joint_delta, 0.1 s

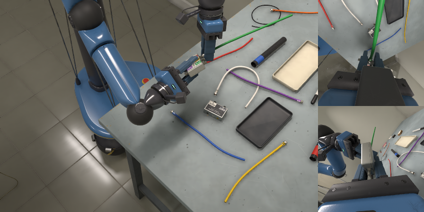R joints 20 25 48 94 -102 120, 569 -161 223, 16 98 12, 70 -3 -71, 24. L joints -31 31 82 5 -96 80, 574 -105 221, 20 -22 -95, 71 -64 30, 21. Torso joints 775. Base. Camera 876 -720 932, -35 44 -83, 79 61 -1

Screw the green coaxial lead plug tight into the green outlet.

R500499502501500501477 L529378621580695347500 B500500500
